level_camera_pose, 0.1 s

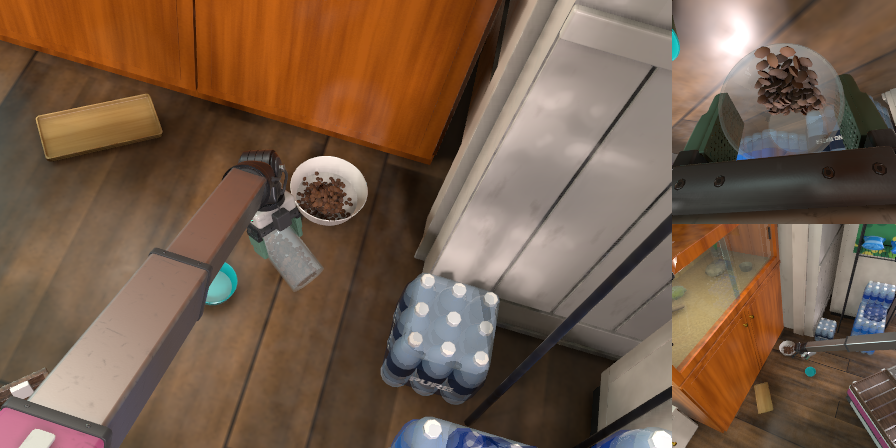R 65 1364 771, 27 91 -32, 76 0 64, 79. Camera 1478, 12 85 51, 99 -14 0
R516841443527591468576500564079

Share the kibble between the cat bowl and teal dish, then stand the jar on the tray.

R508841434522590462587500550069
